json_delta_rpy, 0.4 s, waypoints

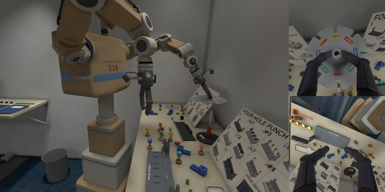R 345 -251 1089, 1 0 -100, -57 82 0, 40, tips 0 -29 146, 0 28 147. L 615 175 1065, 54 8 -83, 15 -99 0, 20, tips 0 18 146, 0 -18 147. Base. Camera 519 -790 1291, -30 92 -26, 95 32 1

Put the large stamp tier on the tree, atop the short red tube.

{"right": {"position": {"x": 0.1, "y": -0.1, "z": -0.1}, "rotation": {"roll": -0.1, "pitch": 0.0, "yaw": 0.0}, "index": {"index_x": 0.0, "index_y": 0.4, "index_z": 0.2}}, "left": {"position": {"x": 19.7, "y": -5.6, "z": -35.1}, "rotation": {"roll": -0.7, "pitch": -0.6, "yaw": -8.3}, "grip": 0.04, "thumb": {"thumb_x": 0.0, "thumb_y": -16.4, "thumb_z": -6.5}, "index": {"index_x": 0.0, "index_y": 26.1, "index_z": -11.6}}}
